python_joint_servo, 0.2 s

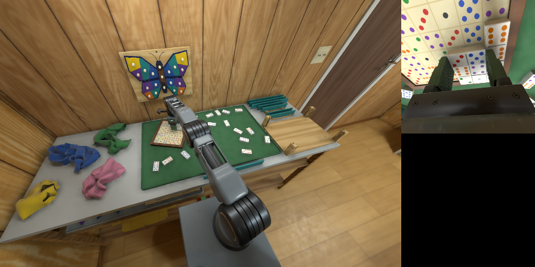R joints -11 72 33 0 75 -56, 690 127 46, 0 0 -100, 92 -39 0, 56. Torso joints 483. Base. Camera 16 144 689, 64 -19 -75, -28 -96 0
arm.servo_j([-0.197, 1.262, 0.577, 0.004, 1.305, -0.972])
arm.gripper.move(0.056)
torso.move(0.483)
base.move(0.000, 0.000, 0.000)

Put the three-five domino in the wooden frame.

arm.gripper.move(0.067)
